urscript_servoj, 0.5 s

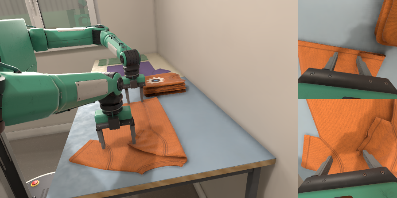R joints 92 64 -110 124 -100 74 -25, 456 -300 27, 1 1 -100, 100 -7 1, 90. L joints 87 21 -101 95 86 -78 -19, 567 30 25, -1 0 -100, 100 -7 -1, 55. Torso joints 538. Base. Camera 461 -898 428, 17 90 -40, 97 -22 -9
servoj([1.6132, 1.1205, -1.9251, 2.1665, -1.7442, 1.2912, -0.4319]) # right
rq_move(45) # right
servoj([1.5170, 0.3662, -1.7666, 1.6580, 1.5046, -1.3609, -0.3342]) # left
rq_move(128) # left
set_torso([0.538])
set_base([0.000, 0.000, 0.0000])

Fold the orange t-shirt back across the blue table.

servoj([1.6492, 1.1478, -1.9627, 2.2268, -1.7513, 1.2903, -0.4011]) # right
servoj([1.5371, 0.3734, -1.7837, 1.6914, 1.5157, -1.3511, -0.3105]) # left
set_torso([0.534])
